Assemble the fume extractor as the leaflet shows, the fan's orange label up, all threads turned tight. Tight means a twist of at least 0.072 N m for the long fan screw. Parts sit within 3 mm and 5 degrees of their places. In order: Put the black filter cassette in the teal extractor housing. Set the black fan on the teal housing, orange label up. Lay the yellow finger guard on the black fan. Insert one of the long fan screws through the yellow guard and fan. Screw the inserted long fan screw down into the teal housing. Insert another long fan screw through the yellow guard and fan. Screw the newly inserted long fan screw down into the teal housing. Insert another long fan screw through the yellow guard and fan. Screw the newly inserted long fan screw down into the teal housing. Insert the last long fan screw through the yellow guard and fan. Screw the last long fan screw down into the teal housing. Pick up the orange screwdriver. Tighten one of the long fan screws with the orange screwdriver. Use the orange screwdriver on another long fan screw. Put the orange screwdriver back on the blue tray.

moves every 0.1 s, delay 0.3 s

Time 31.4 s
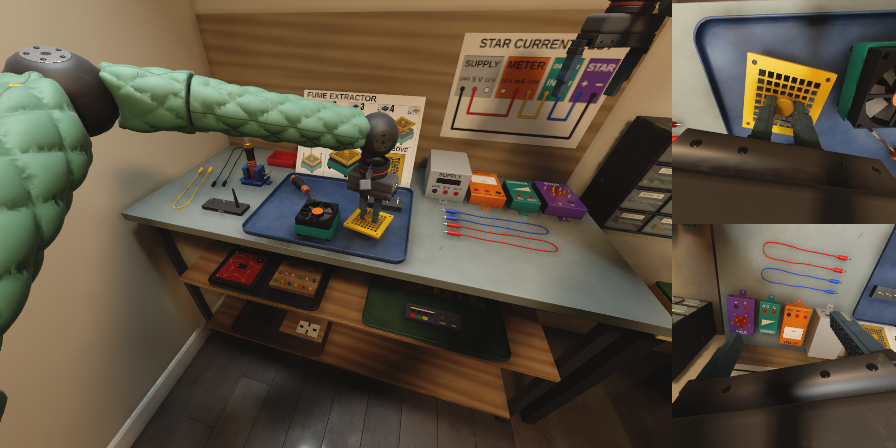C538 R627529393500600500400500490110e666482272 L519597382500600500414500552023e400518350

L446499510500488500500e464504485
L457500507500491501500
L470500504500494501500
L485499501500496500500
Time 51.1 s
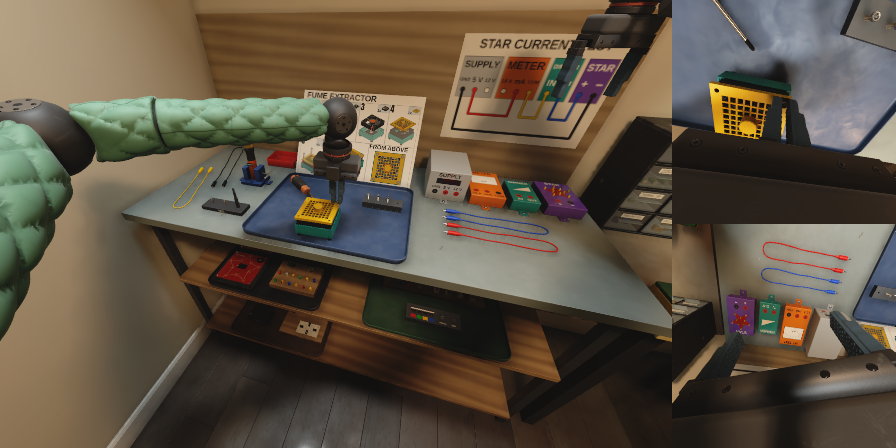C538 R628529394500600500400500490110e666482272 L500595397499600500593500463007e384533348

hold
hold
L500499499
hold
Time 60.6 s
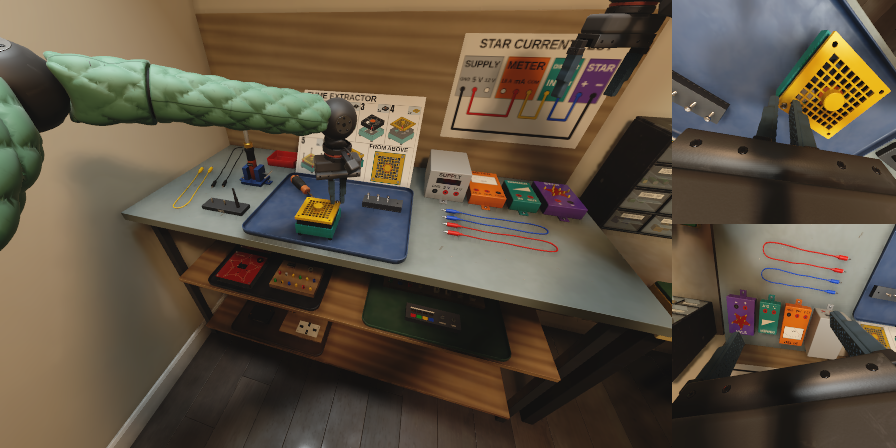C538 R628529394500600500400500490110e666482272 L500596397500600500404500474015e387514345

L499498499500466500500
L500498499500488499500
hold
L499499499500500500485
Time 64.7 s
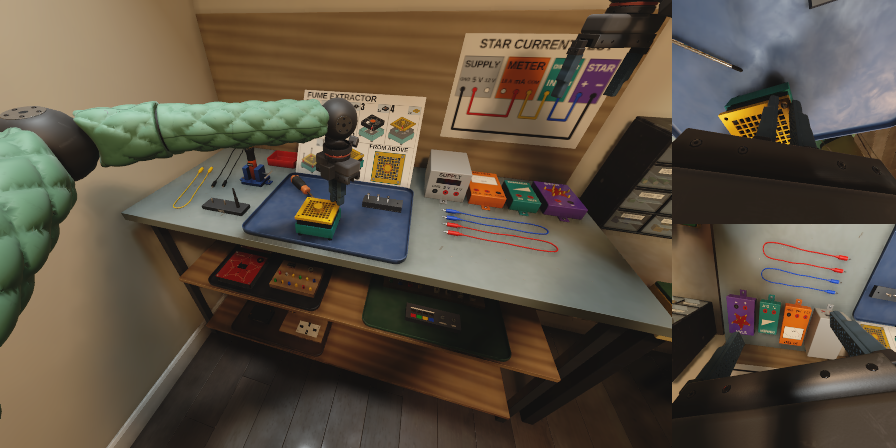C538 R628529394500600500400500490110e666482272 L500596397499600500571500430015e384536348

L499498499501444500500
L500498499501443500500e504495501
L499499499500443499500e506496502
L499499499500444499500
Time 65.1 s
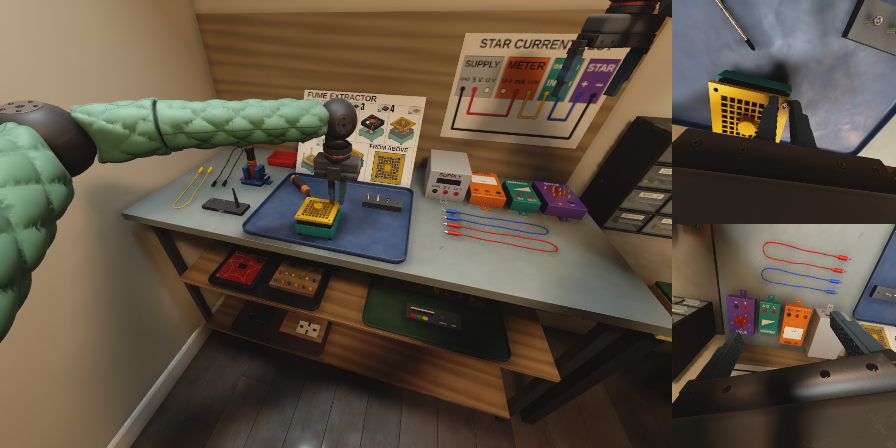C538 R628529394500600500400500490110e666482272 L500596397499600500599500486015e384534348

L499498499500442500500e505494501
L499498499500443500500
L500498499500444500500e508493502
L499499498500443500500
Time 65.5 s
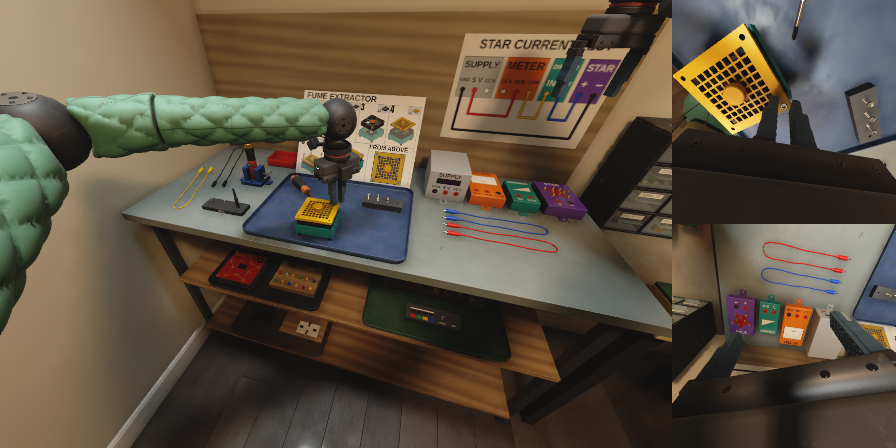C538 R628529394500600500400500490110e666482272 L500596397500600500577500564015e384531347

L499498499500444500500e506493501
L499498499500444500500
L500498499500444500500e506493501
L499499499500444500500
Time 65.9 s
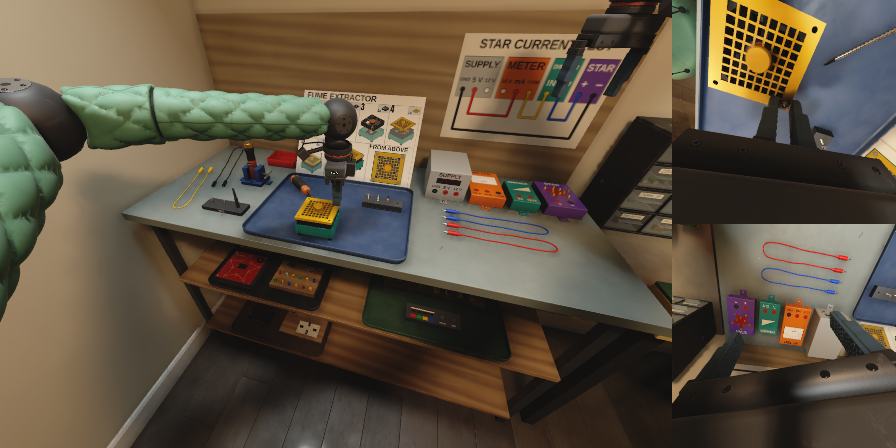C538 R628529394500600500400500490110e666482272 L500596397500600500503500600015e385526347

L499498499500444500500e508491501
L499498499500444500500
L499498499501445500500e508491501
L500499499501444500500e509490501
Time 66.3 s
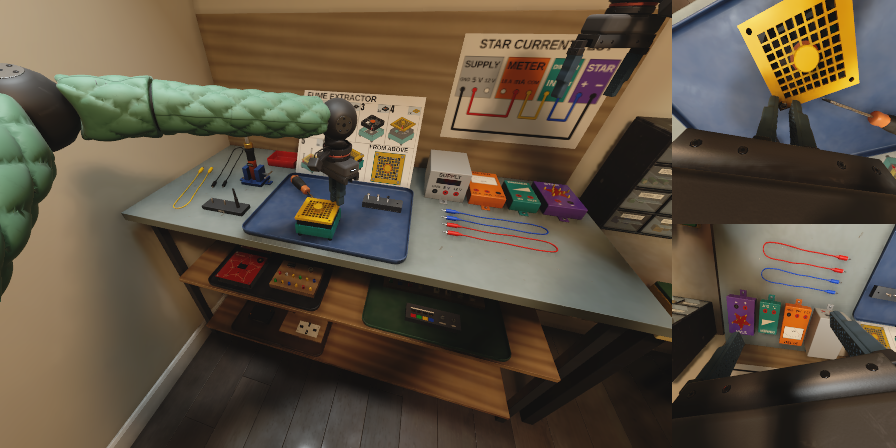C538 R628529394500600500400500490110e666482272 L500596397500600499428500570015e385522346

L500499499500442500500
L499498499500444499500e510491501
L499498499500447499500
L499498498500467500500
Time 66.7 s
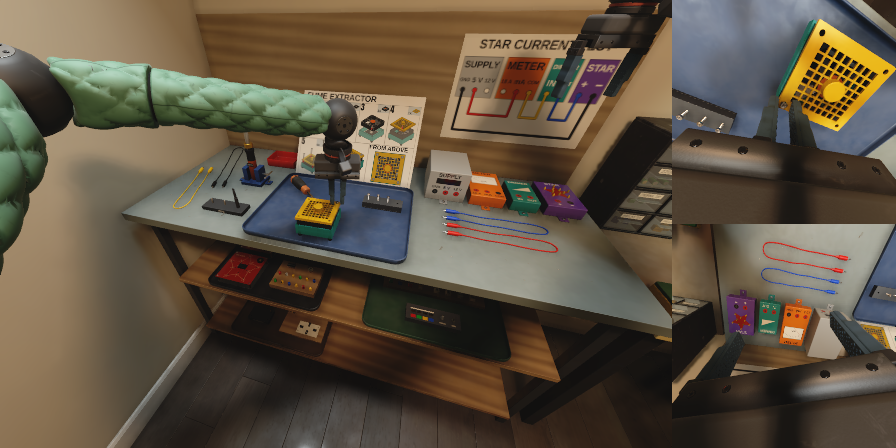C538 R628529394500600500400500490110e666482272 L500596397500600500400500495015e387516345

L499499498500488500500
L499499499
L499498499500500500492
L499498499
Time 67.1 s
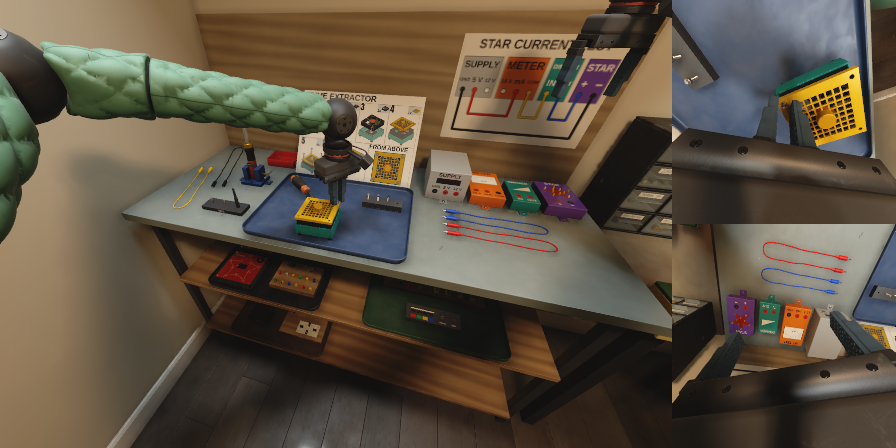C538 R628529394500600500400500490110e666482272 L500596397500600500421500439015e388511344

hold
hold
L499498499501504500500
L499498499500522500500e503508504
L499498499500542500500
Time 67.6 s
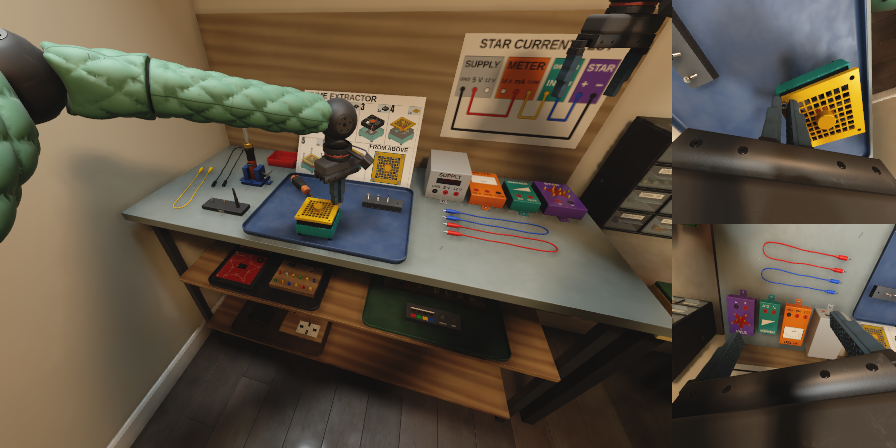C538 R628529394500600500400500490110e666482272 L500596397500600499421499438008e389511344

L499499499500551500500e501517506
L499499499500553500500
L499498499500553500500e500517505
L499498499500553500500
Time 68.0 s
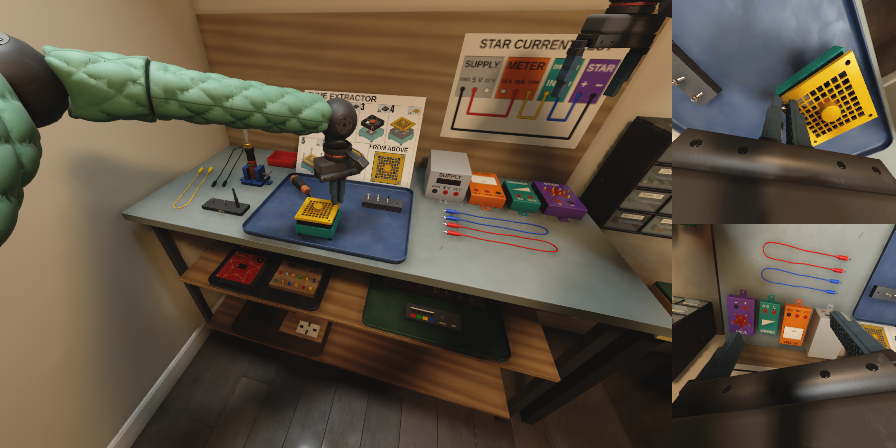C538 R628529394500600500400500490110e666482272 L500596397500600500406500466008e388513345

L500499499500554500500e502516505
L500499498500553500500
L499498498500554500500e503514505
L499498499500553500500
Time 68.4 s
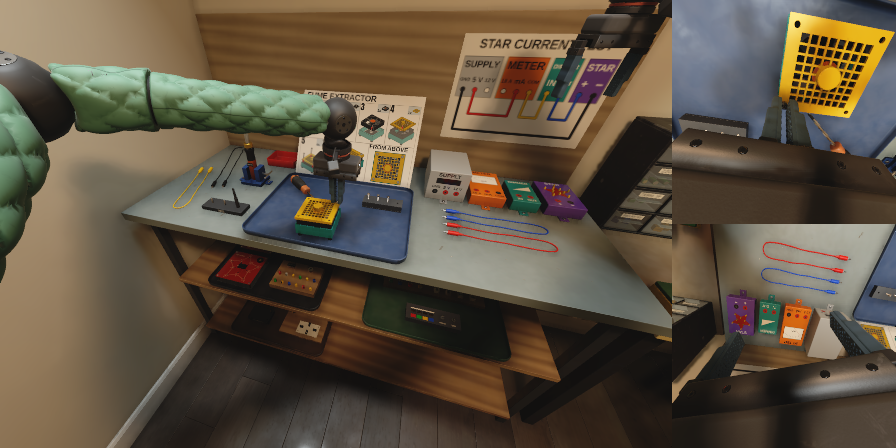C538 R628529394500600500400500490110e666482272 L500596397500600500409500542008e386519346

L499498499500553500500e502513504
L499499499500553500500
L499498499500554500500e503513504
L499498499500553500500
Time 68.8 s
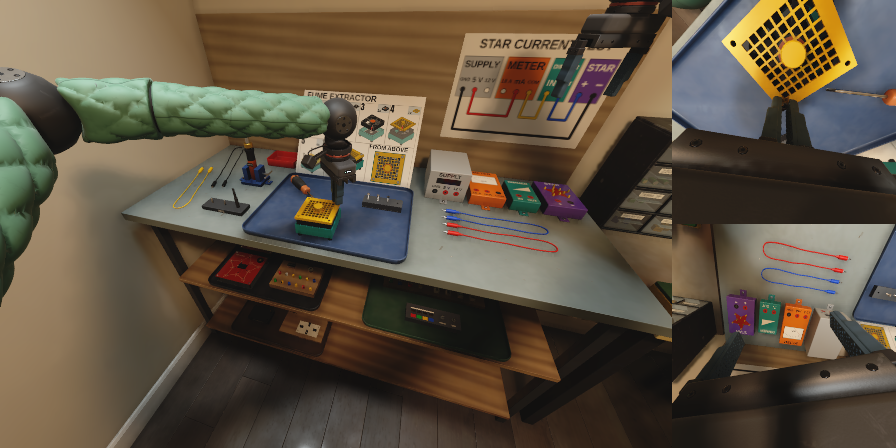C538 R628529394500600500400500490110e666482272 L500596397500600500466500594008e385524346

L499498499500554500500e504511504
L499499499500553500500
L499499499500553500500e505510504
L499499499500554500500
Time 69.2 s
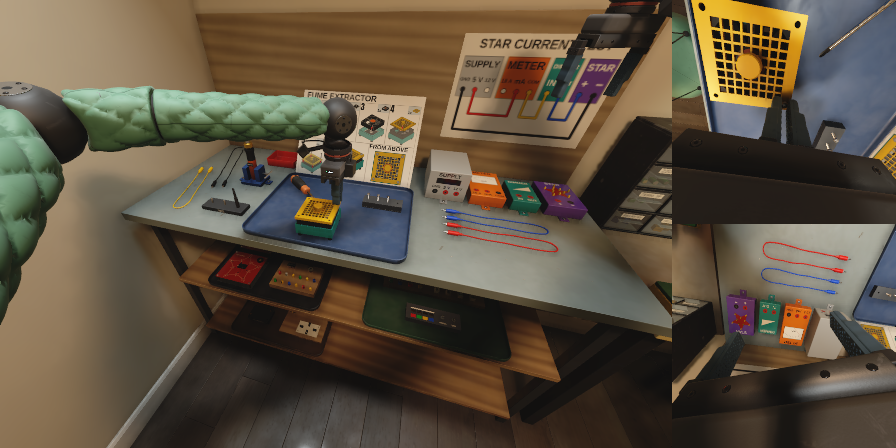C538 R628529394500600500400500490110e666482272 L500596397500600500543500590008e384528347

L499498499501553500500e503510503
L499498499501553500500
L499498499500553500500e503511503
L500499498500553500500
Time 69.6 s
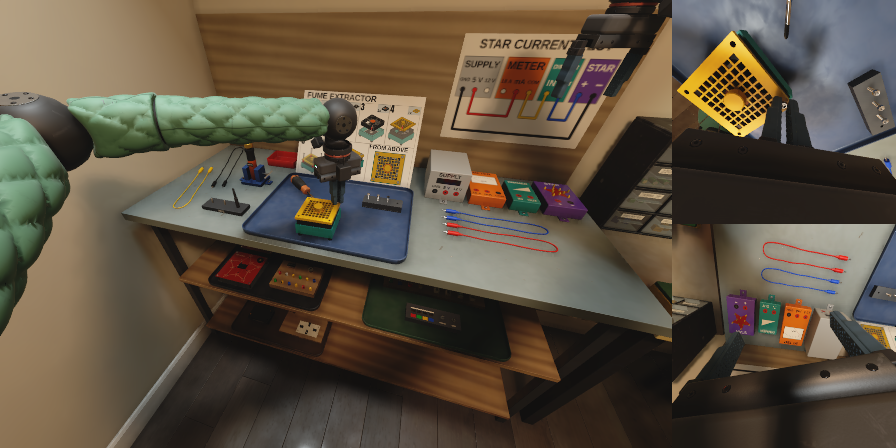C538 R628529394500600500400500490110e666482272 L500596397500600499594500533008e384532348

L499498499500553500500e504509503
L499498499500550500507
L499498499500532500500
L499499499500512500500
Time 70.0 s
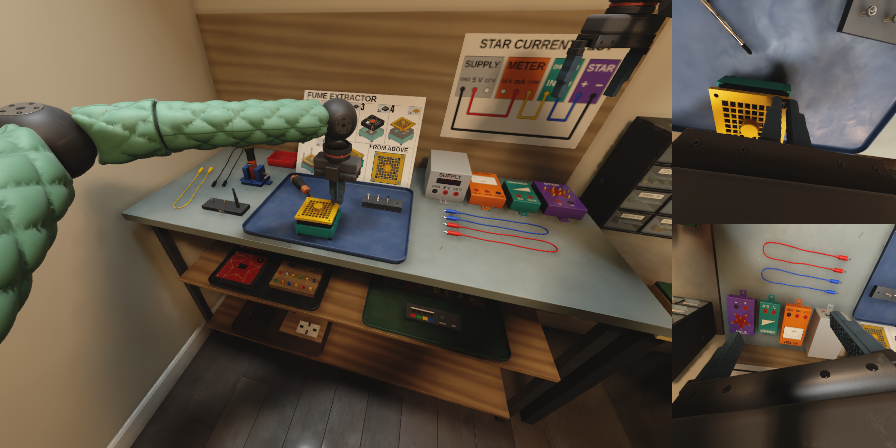C538 R628529394500600500400500490110e666482272 L500596397500600500591500458008e383535348

hold
hold
hold
L504489500500492500500
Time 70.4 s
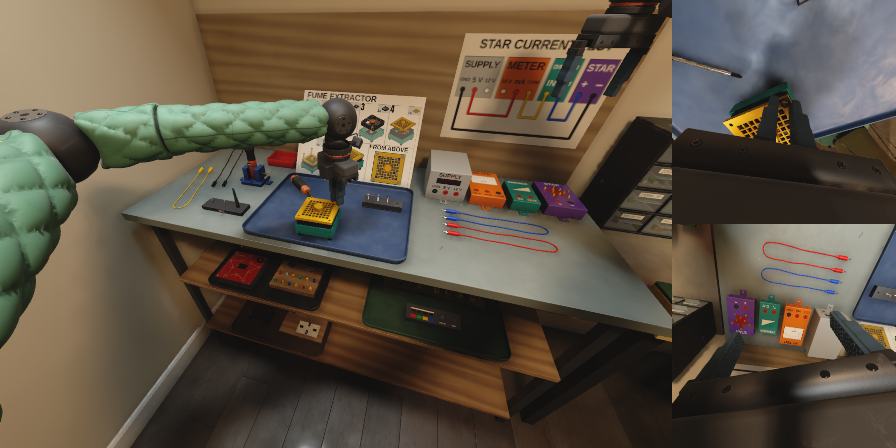C538 R628529394500600500400500490110e666482272 L500596397500600500560500420015e383537348

L508480502500481500500e513490504
L515483506500467500500e522487507
L519493508500457500500e526493509
L522499508501452500500e528498510
L521501509501450500503e529499510
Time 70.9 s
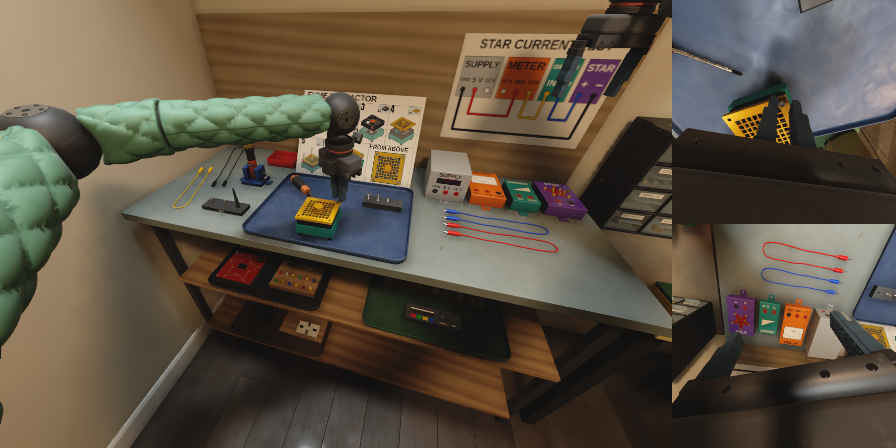C538 R628529394500600500400500490110e666482272 L502592398500600500570500429015e386534349

L521502509500450500500e528499509
L521503509500450499500e529499509
L522504509501450500500e529500508
L522505508501451500500e530501508
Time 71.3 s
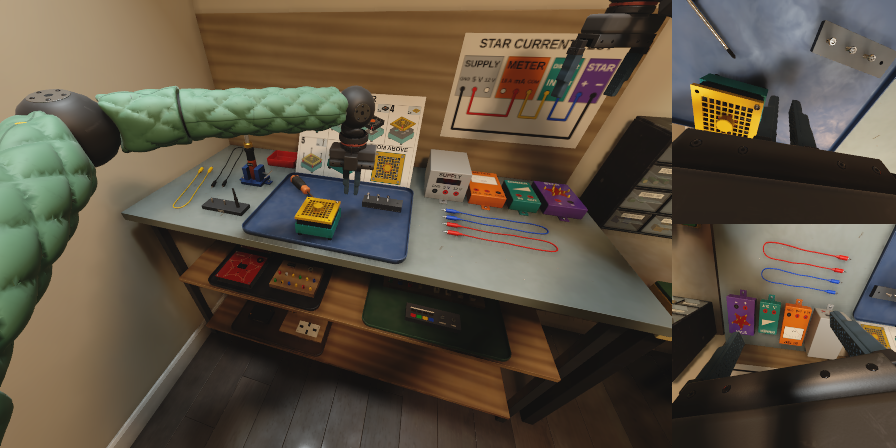C538 R628529394500600500400500490110e666482272 L511591402499600500599501489015e395530351

L522505508500450500500e532502508
L521505509500450500500e531502507
L522505509501450500500e533502507
L522504509501451500500e530502505
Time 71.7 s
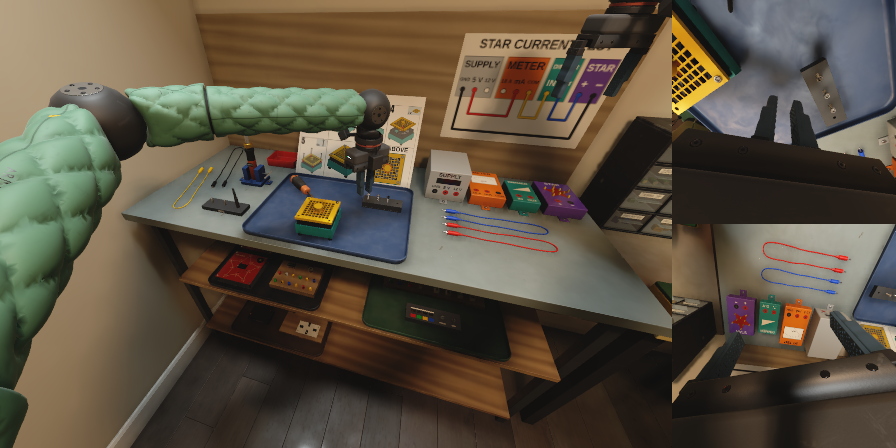C538 R628529393500600500400500490110e666482272 L521594406500600500581501559018e405529354

L522504508501450499500e531502505
L521505508500452499500e532503505
L518504508500458500500e528503503
L513502506500467500500e524504503
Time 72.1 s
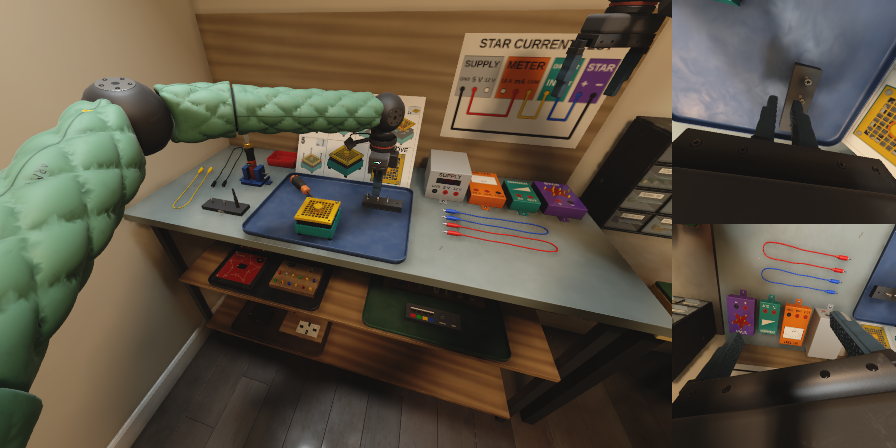C538 R627529393500600500400500490110e666482272 L530596410499600500521501598018e416527356

L507500502501481500500
hold
hold
hold
